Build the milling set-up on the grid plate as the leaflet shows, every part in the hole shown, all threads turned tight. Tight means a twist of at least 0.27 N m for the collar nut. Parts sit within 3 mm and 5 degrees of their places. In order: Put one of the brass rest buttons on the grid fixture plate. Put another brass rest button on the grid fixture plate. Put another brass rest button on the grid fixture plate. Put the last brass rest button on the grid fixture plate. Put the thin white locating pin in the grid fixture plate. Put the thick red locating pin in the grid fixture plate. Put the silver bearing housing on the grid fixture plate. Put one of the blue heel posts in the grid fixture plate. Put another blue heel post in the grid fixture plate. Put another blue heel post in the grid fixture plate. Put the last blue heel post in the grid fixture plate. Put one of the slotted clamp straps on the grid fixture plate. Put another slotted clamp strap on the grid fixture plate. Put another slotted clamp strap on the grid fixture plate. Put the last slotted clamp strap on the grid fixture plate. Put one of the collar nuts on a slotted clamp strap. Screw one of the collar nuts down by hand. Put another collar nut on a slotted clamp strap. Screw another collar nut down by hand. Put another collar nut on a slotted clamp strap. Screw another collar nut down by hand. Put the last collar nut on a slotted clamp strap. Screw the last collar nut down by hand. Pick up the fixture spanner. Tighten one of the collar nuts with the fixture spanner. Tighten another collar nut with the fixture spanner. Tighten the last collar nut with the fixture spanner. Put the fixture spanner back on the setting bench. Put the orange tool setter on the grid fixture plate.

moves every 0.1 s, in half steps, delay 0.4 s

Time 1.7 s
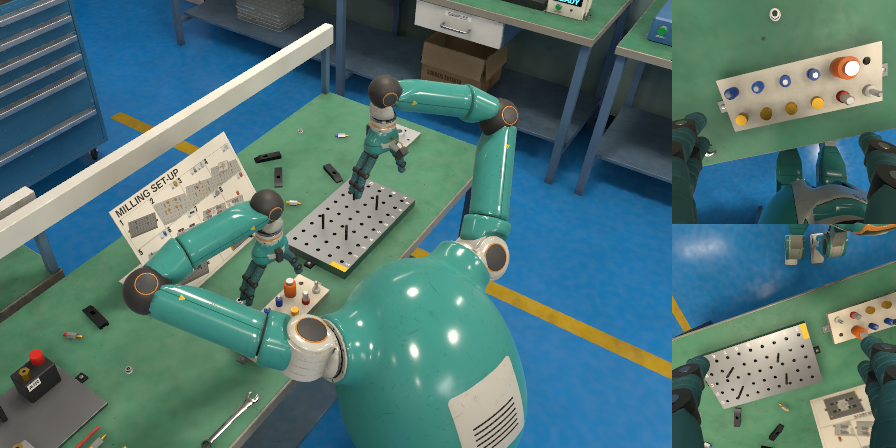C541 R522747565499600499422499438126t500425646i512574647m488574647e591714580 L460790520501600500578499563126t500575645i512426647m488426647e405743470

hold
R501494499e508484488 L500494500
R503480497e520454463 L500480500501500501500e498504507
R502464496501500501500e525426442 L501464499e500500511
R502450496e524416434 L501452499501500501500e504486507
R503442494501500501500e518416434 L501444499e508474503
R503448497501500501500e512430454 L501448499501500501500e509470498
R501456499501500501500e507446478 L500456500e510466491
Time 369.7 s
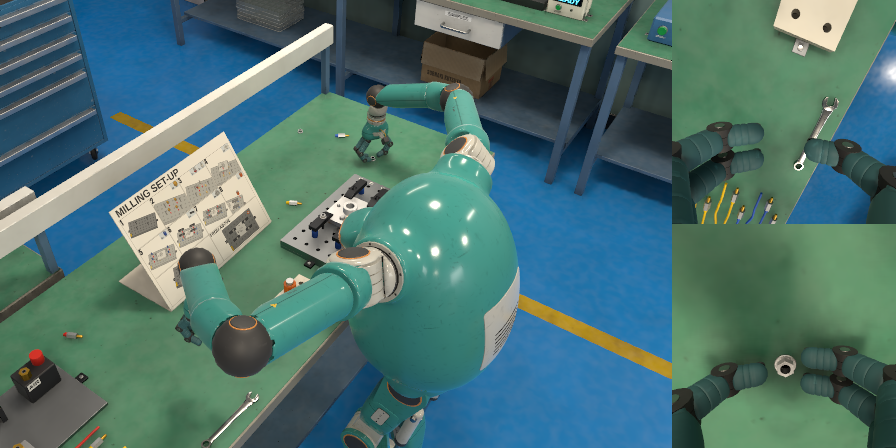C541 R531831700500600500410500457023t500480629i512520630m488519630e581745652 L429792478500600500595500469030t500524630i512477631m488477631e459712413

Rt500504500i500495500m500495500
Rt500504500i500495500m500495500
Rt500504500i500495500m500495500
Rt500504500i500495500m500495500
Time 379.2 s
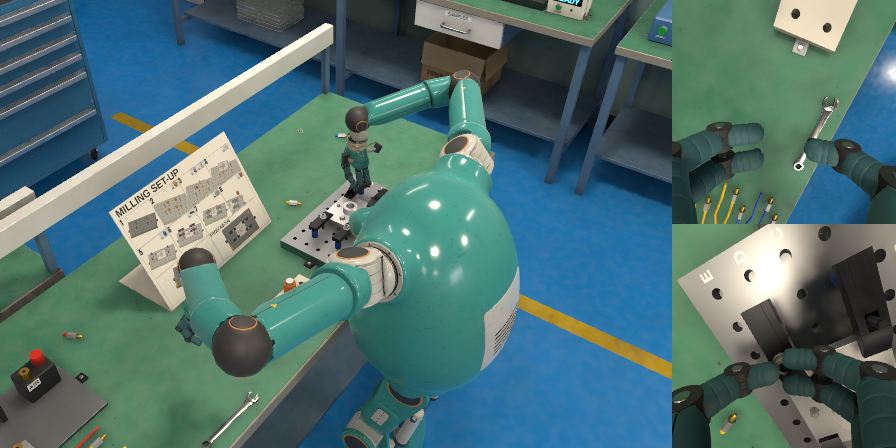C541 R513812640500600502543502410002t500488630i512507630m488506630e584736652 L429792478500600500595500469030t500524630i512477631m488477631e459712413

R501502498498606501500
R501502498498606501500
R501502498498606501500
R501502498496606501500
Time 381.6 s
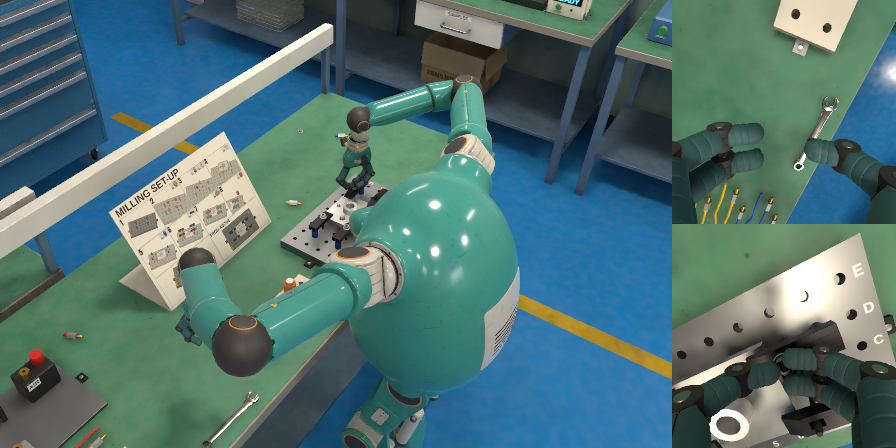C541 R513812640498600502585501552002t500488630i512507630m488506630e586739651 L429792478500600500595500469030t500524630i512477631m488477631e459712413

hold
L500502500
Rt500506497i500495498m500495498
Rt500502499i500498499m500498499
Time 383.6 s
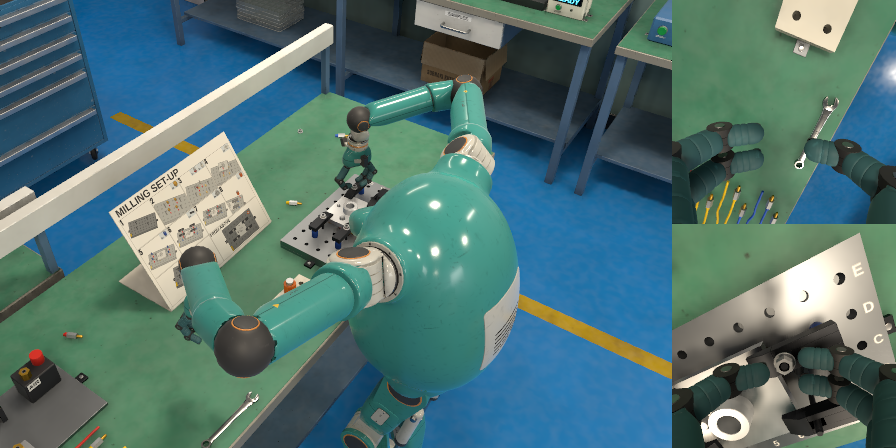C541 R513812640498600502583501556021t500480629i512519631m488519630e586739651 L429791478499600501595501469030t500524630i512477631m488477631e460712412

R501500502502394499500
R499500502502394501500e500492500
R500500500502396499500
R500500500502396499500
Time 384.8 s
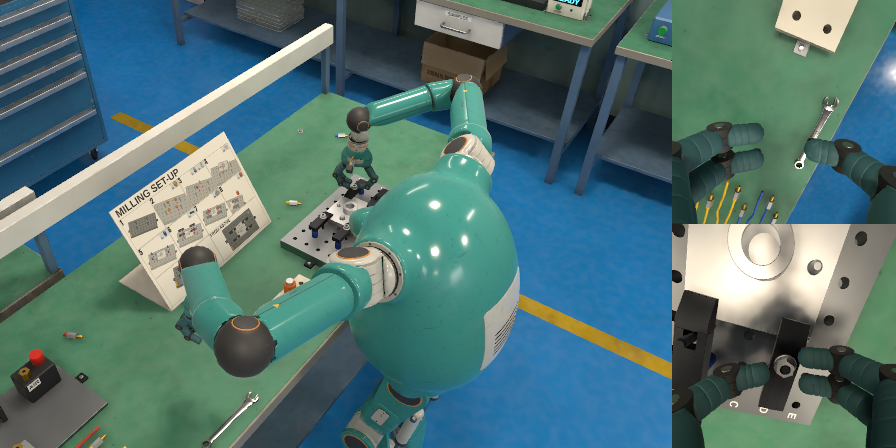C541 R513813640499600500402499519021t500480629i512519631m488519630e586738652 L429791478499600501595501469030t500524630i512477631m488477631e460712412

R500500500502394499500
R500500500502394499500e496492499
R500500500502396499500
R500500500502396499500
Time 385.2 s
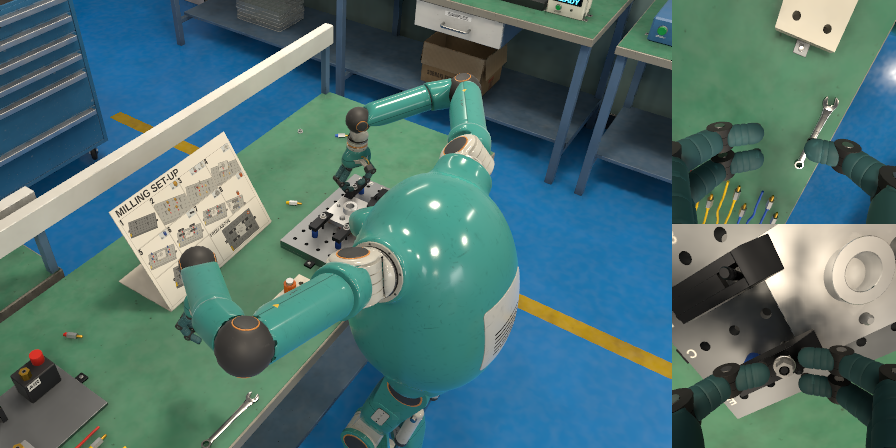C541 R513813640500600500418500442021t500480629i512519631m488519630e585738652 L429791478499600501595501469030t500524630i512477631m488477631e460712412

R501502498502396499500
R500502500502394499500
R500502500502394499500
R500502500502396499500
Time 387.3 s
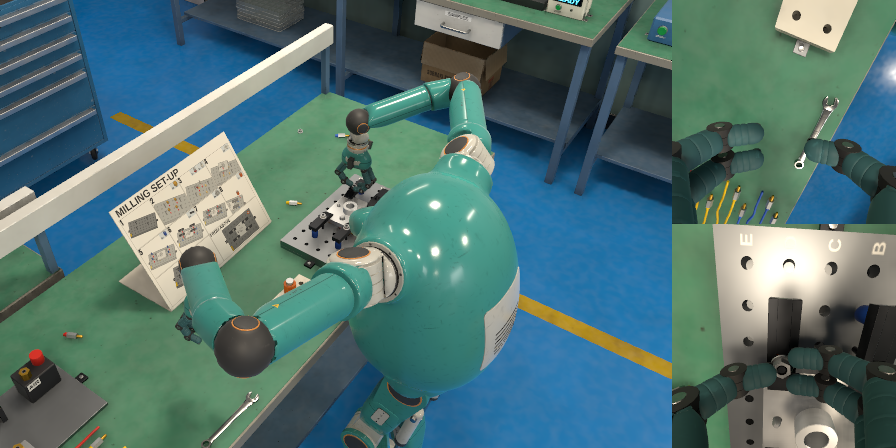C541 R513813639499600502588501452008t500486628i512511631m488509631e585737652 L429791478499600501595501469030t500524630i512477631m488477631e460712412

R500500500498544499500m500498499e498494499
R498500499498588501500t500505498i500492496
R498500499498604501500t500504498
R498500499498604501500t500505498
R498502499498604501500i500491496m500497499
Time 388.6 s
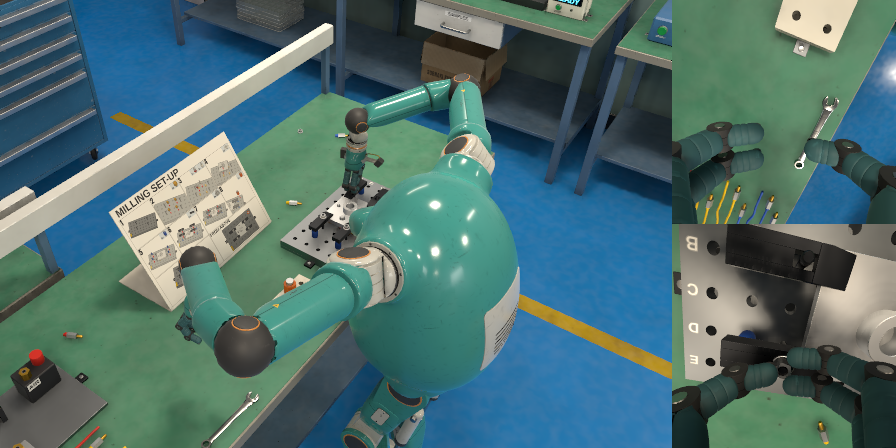C541 R513813640500600501455501411005t500486629i512511631m488506629e584738652 L429791478499600501595501469030t500524630i512477631m488477631e460712412

R500502500498606501500e502498501
R500500500498606501500
R500500500498604501500
R500500500498604501500t500505498i500496499m500496498
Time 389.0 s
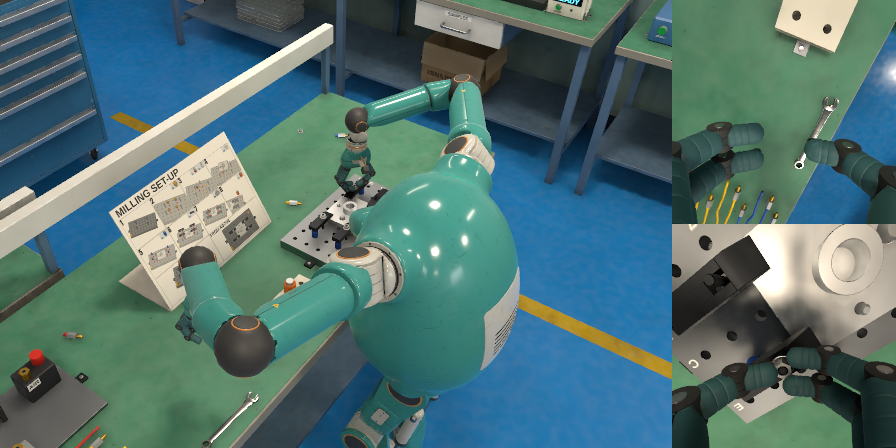C541 R513813640500600500404499471005t500486629i512510631m488506630e585738652 L429791479499600501595501469030t500524630i512477631m488477631e460712412

R500500500498606501500t500506498
R500502500498606501500
R500502500498604501500m500495498e501498498
R500502500498604501500
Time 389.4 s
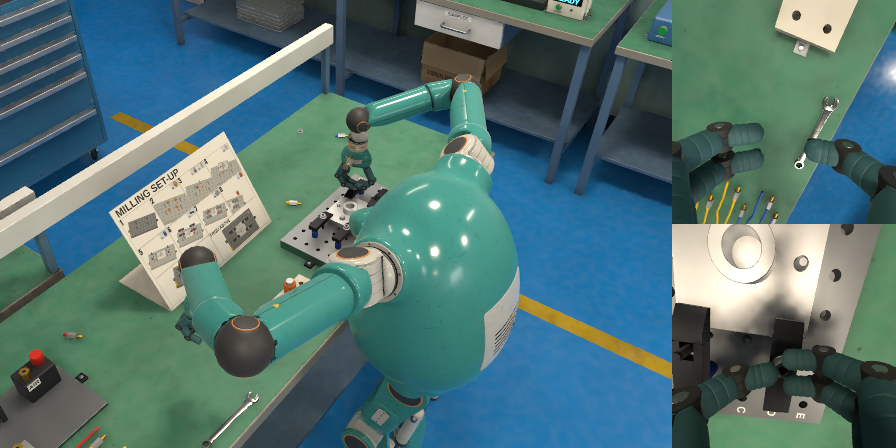C541 R513813640498600500413499549003t500487629i512506629m488506630e586738652 L429791479499600501595501469030t500524630i512477631m488477631e460712412

R500502500496606501500
R500502500496606501500
R500502500498604499500
R500502500498604499500
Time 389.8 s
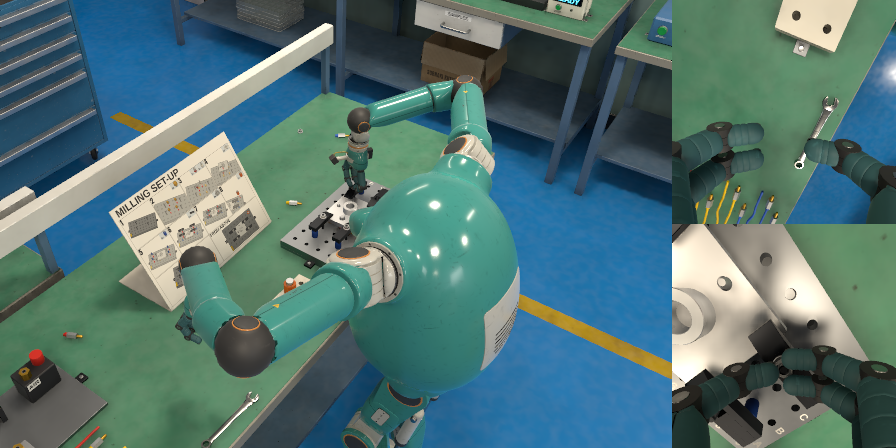C541 R513813640497600501474499597002t500487629i512507630m488507630e586739651 L429791478499600501595501469030t500524630i512477631m488477631e460712412

R500502500498598501500
R500502500498562501500m500494496e498498499
R500502500500522500500
Rt500504498m500495497
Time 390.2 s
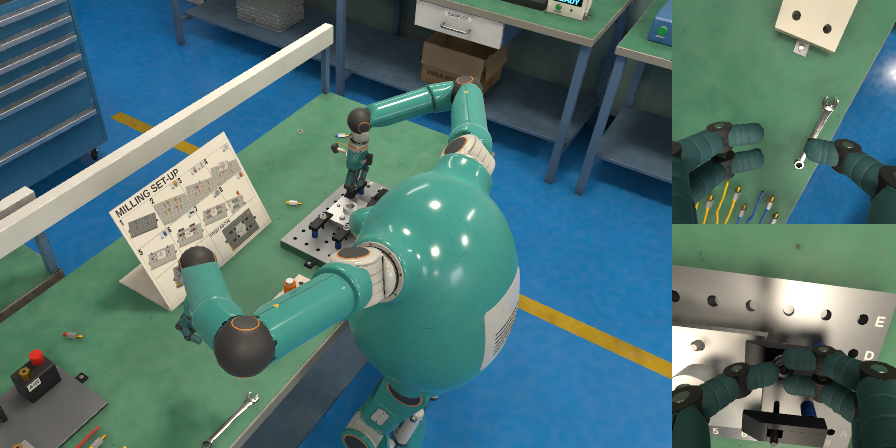C541 R513813640498600501552500586002t500487629i512507630m488507630e586740651 L429791478499600501595501469030t500524630i512477631m488477631e460712412

Rt500505497m500494496
Rt500504498i500497499m500496497
Rt500501499i500499499m500498499
Rt500499500i500501500m500501500
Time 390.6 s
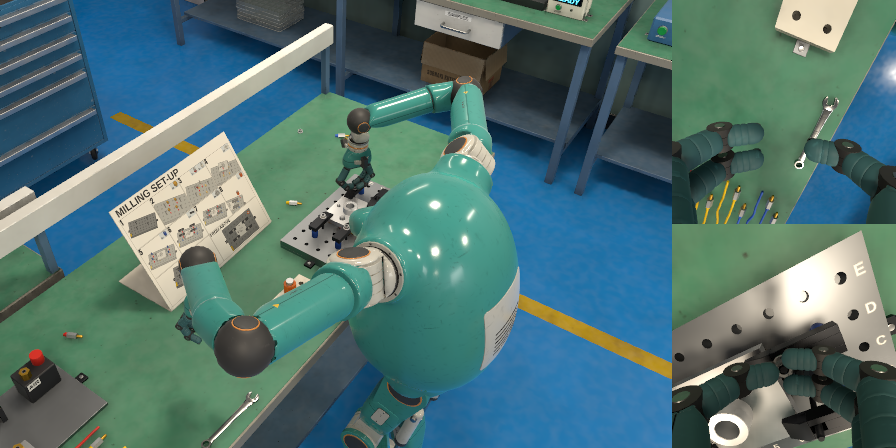C541 R513813640498600502585501552002t500487629i512507630m488507630e586740651 L429791478499600501595501469030t500524630i512477631m488477631e460712412

Rt500498500i500502500m500502500
Rt500496500i500504500m500504500
Rt500495500i500505500m500505500
Rt500492500i500511500m500510500
R500500500t500497500
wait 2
R500500500500492500500
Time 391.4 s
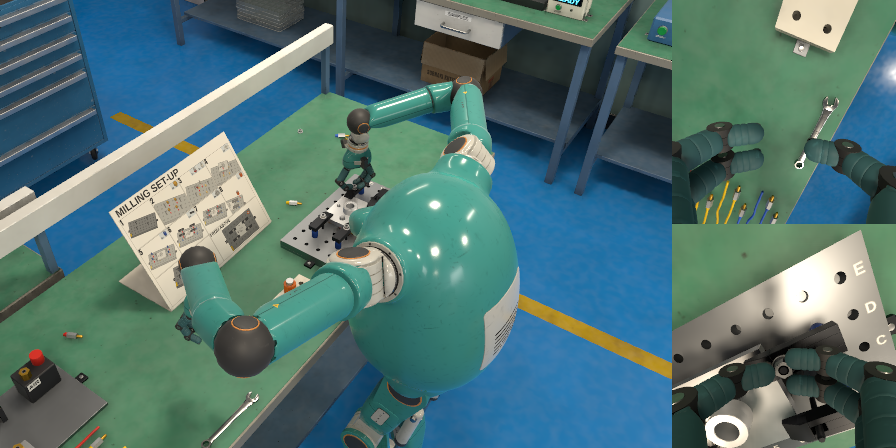C541 R513814640498600502585501552010t500483629i512510630m488510630e586740651 L429791479499600501595501469030t500524630i512477631m488477631e460712412

R500498500500454500500
R500496500502416499500
R500498500502400499500
R500500500502396499500
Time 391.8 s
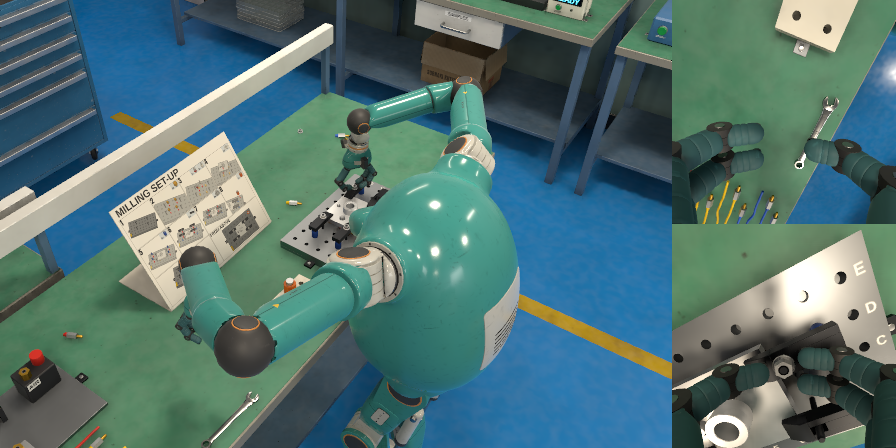C541 R513814640498600502585501552021t500480629i512519630m488518630e586740651 L429791478499600501595501469030t500524630i512477631m488477631e460712412

R502500501502394499500
R502500501502394499500e500490500
R500500500502396499500
R500500500502394499500
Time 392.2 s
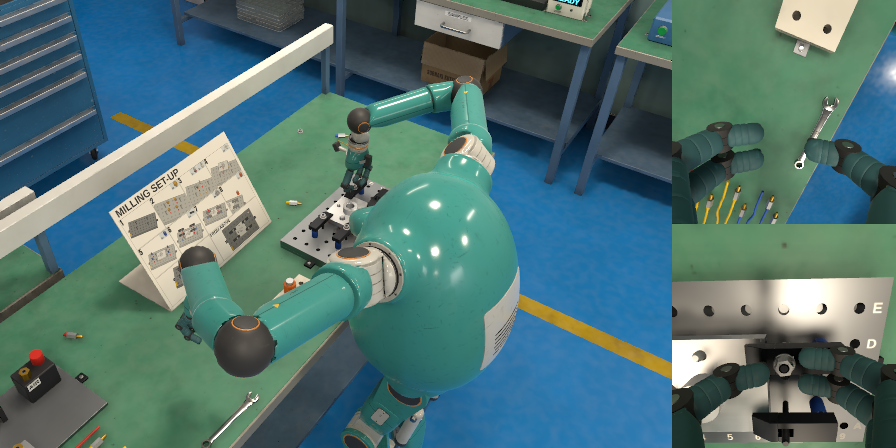C541 R513813640498600501547500588021t500480629i512519630m488518630e586740651 L429791478499600501595501469030t500524630i512477631m488477631e460712412

R500500500502394499500
R499500502502396499500
R500500500502396499500
R500500500501394498500
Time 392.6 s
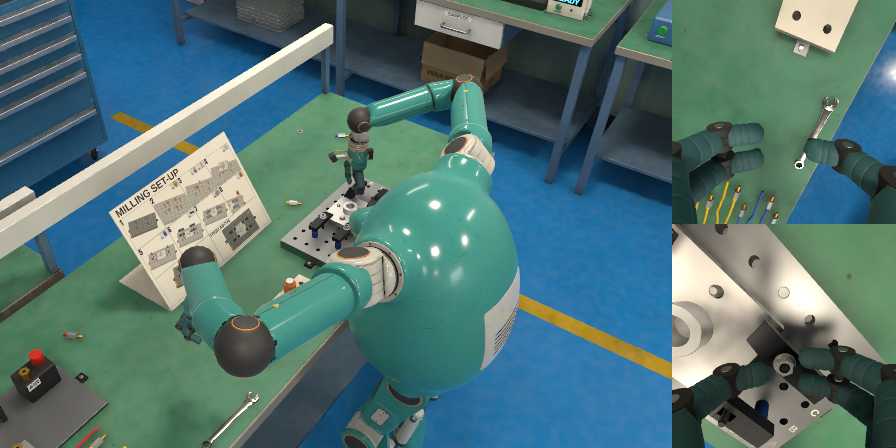C541 R513813640498600501469499595021t500480629i512519630m488518630e586738651 L429791478499600501595501469030t500524630i512477631m488477631e460712412

R500500500501394498500
R500500500502396501500e496492501
R498500499502396501500
R500500500502394499500
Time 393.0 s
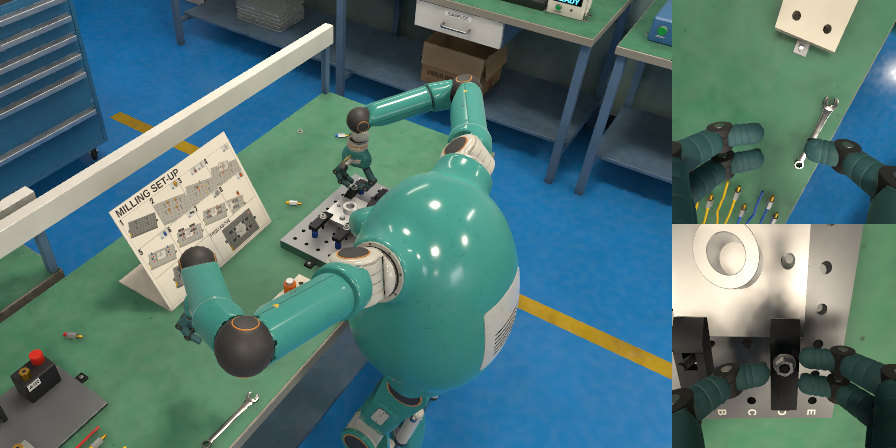C541 R513813640499600500410499543021t500480629i512519630m488518630e586739651 L429791479499600501595501469030t500524630i512477631m488477631e460712412

R500500500502394499500
R500500500502396499500
R500500500502396499500
R500500500502394501500
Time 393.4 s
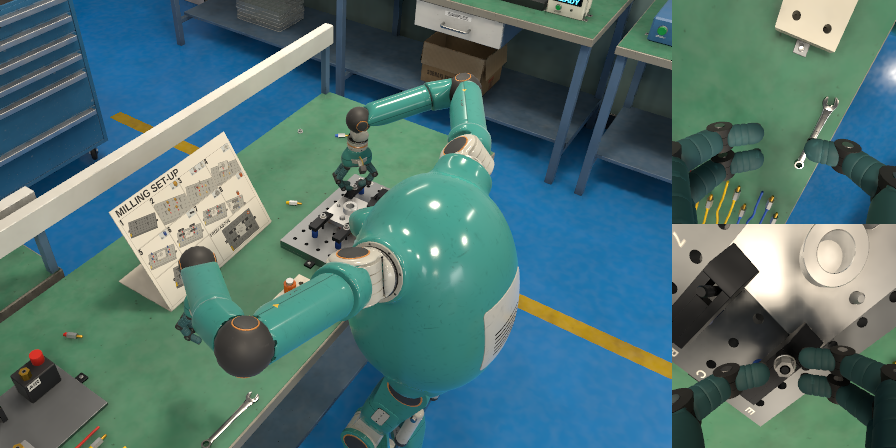C541 R513813640499600499406499465021t500480629i512519630m488518630e585738652 L429791478499600501595501469030t500524630i512477631m488477631e460712412

R500500500502394501500e498492499
R500500500502396499500
R500500500504396499500
R500504500502394499500
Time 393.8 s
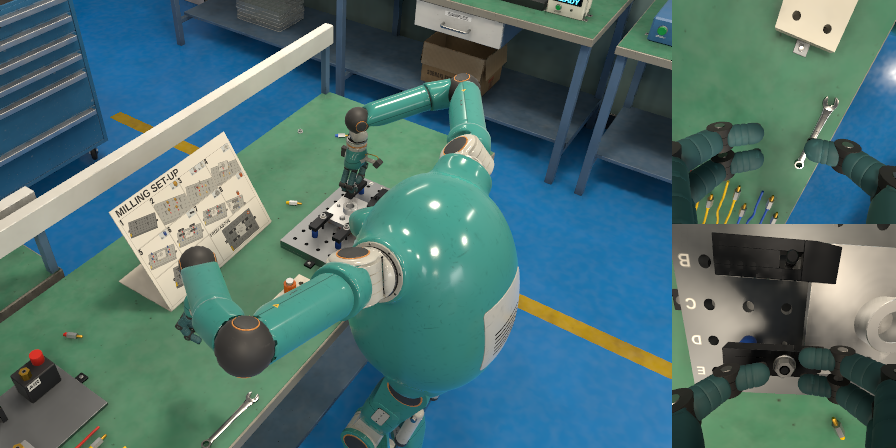C541 R513813640501600500460500408021t500480629i512519630m488518630e585738652 L429791478499600501595501469030t500524630i512477631m488477631e460712412

R500504500502394499500
R500504500502402499500t500505500i500496500m500496500
R502502501502440501500m500495500
R500500500500480500500t500505500i500496500
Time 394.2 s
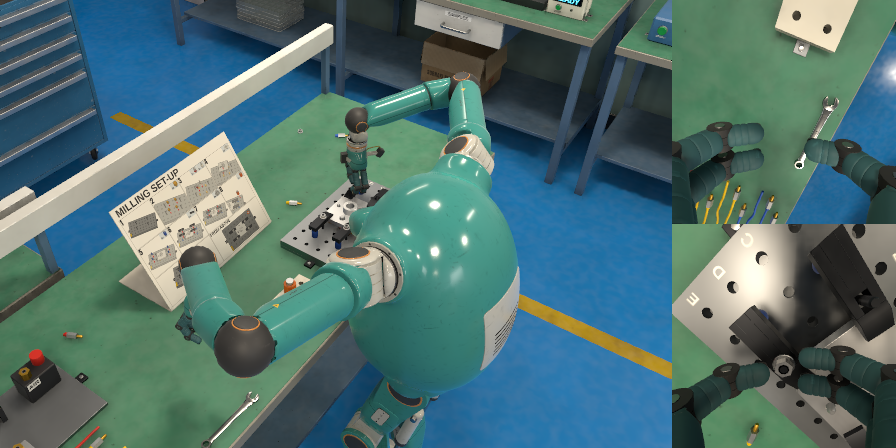C541 R513813640500600502539501408021t500480629i512519630m488518630e584737652 L429791478499600501595501469030t500524630i512477631m488477631e460712412

R500500500t500503500i500496500m500495500
Rt500498500i500496500m500495500
Rt500497500i500496500m500495500
Ri500496500m500495500
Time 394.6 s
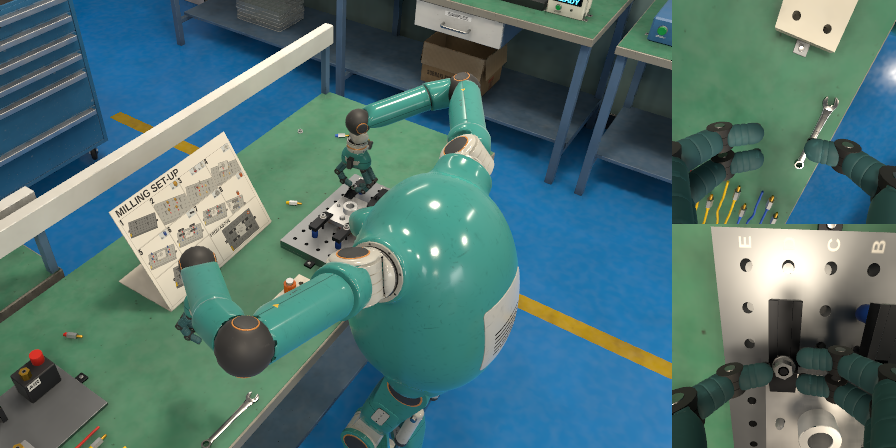C541 R513814640499600502587502451015t500484629i512517630m488516630e585737652 L429791478499600501595501469030t500524630i512477631m488477631e460712412

R500500500i500496500m500495500
Ri500496500m500495500
Ri500496501m500495500
Ri500496500
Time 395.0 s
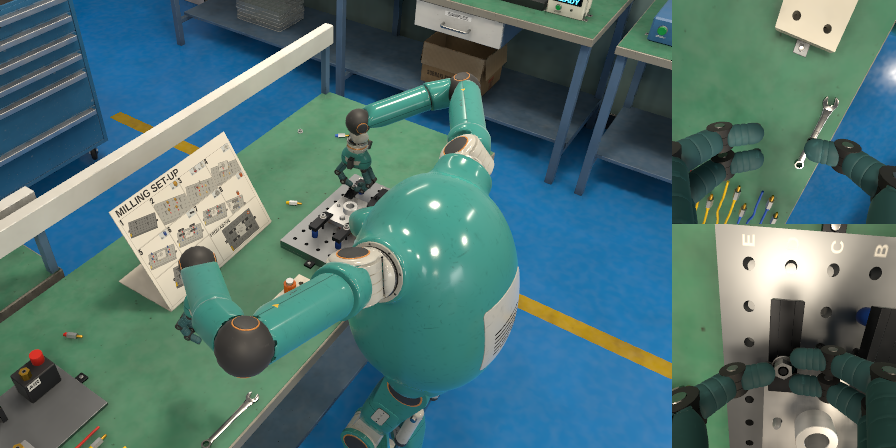C541 R513814640500600502588501453011t500484629i512512630m488511630e585737652 L429791478499600501595501469030t500524630i512477631m488477631e460712412

Rt500503500i500500499m500499500
Rt500505498i500499498m500498498
Rt500507497i500498498m500496497
hold
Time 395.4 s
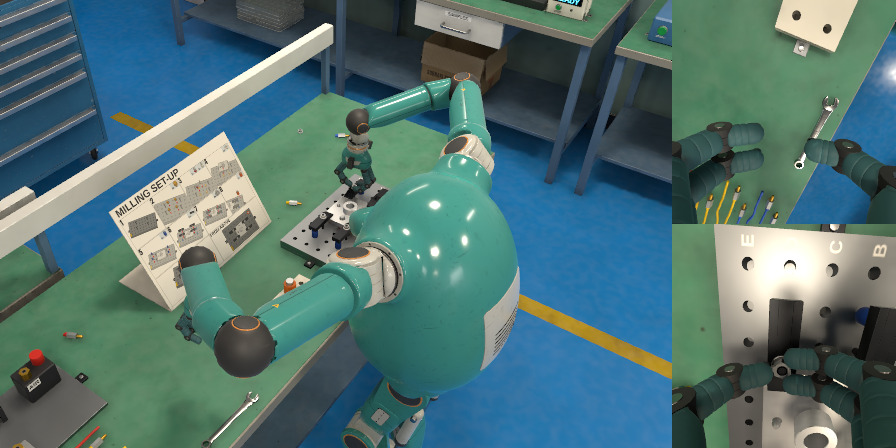C541 R513814640500600502588501452007t500483629i512508630m488506631e585737652 L429791478499600501595501469030t500524630i512477631m488477631e460712412

Rt500505498i500496499m500495498
Rt500504499i500497499
hold
Ri500496498
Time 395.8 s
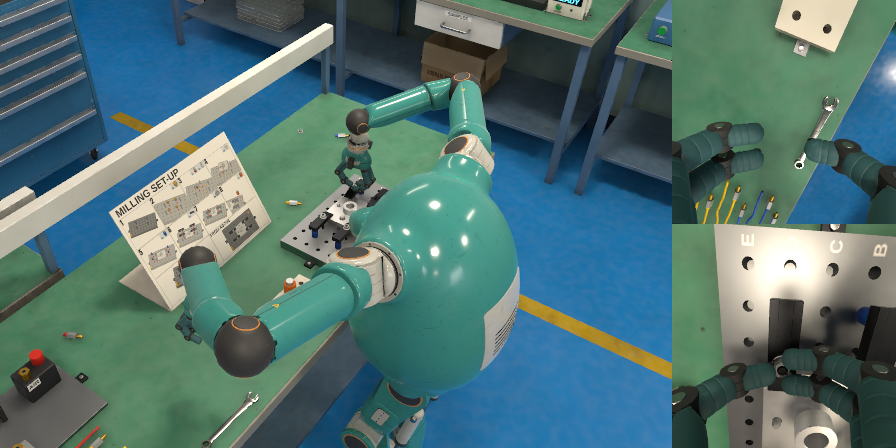C541 R513814640499600502588501453003t500486628i512507629m488505630e585737652 L429791478499600501595501469030t500524630i512477631m488477631e460712412

R500502500500508500500
R500502500500544500500m500495497e498496499
R499502502498584501500t500505498m500494497
R499502502498602501500i500495497m500494496
R499502502498606501500i500496498
R499502502498606501500i500495497
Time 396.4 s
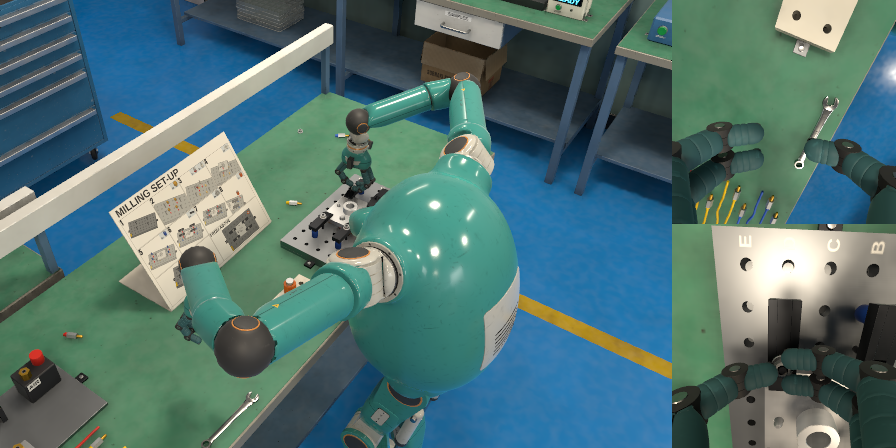C541 R513814640500600502584501446002t500486629i512506630m488505631e585737652 L429791478499600501595501469030t500524630i512477631m488477631e460712412

R499502502498606501500
R499502502498606501500m500493496e498498499
R499502502498604501500
R499502502496604501500
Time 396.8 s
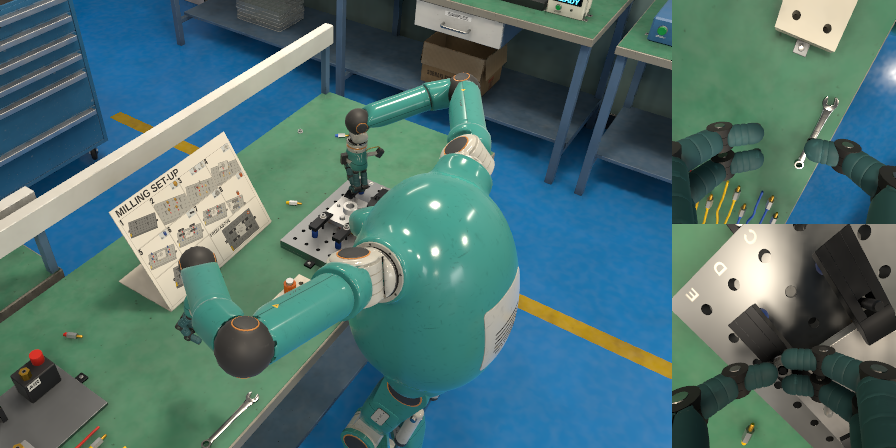C541 R513814640500600501523501403002t500487629i512506630m488505631e584737652 L429791478499600501595501469030t500524630i512477631m488477631e460712412

R499502502496606501500
R501502502498606499500
R501502502498604499500
R501502502498604501500
